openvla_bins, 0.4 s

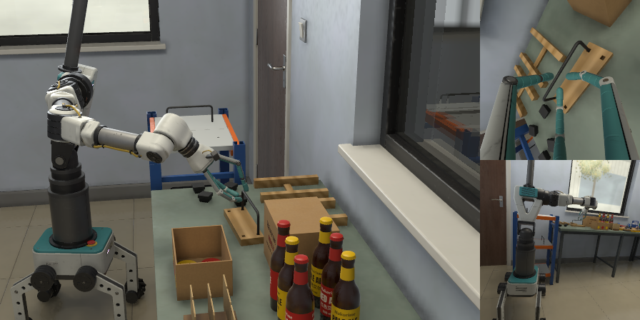R 0 100 1913, 67 63 40, -71 71 6, 29, tips 0 -21 200, 18 10 199, -19 10 200. Base. Camera 1620, -1 -94 -34

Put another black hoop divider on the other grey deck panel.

149 146 142 129 127 128 43 128 128 128 128 128 128 128 128 128 128 128 128
